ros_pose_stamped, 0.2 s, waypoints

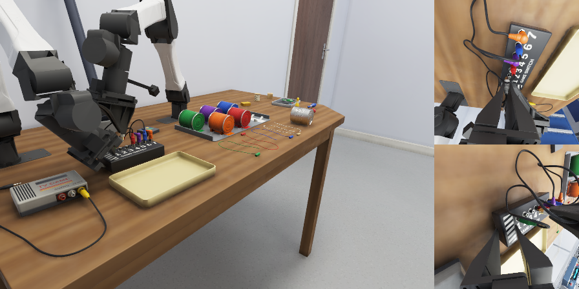R 280 -145 30, 2 61 -79, 1 79 61, 34. L 259 -79 84, -1 -29 -96, 100 -4 0, 10. Camera 878 -446 314, -59 72 -36, 77 64 3
right_pose: {position: {x: 0.2804, y: -0.1448, z: 0.0299}, orientation: {x: 0.009, y: 0.946, z: 0.325, w: 0.008}}
right_gripper: {position: 0.0343}
left_pose: {position: {x: 0.2589, y: -0.0795, z: 0.0840}, orientation: {x: 0.714, y: 0.684, z: -0.106, w: 0.102}}
left_gripper: {position: 0.0096}

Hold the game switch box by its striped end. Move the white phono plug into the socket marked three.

right_pose: {position: {x: 0.2805, y: -0.1449, z: 0.0297}, orientation: {x: 0.008, y: 0.946, z: 0.325, w: 0.008}}
right_gripper: {position: 0.0310}
left_pose: {position: {x: 0.2615, y: -0.0770, z: 0.0806}, orientation: {x: 0.713, y: 0.685, z: -0.107, w: 0.104}}
left_gripper: {position: 0.0000}
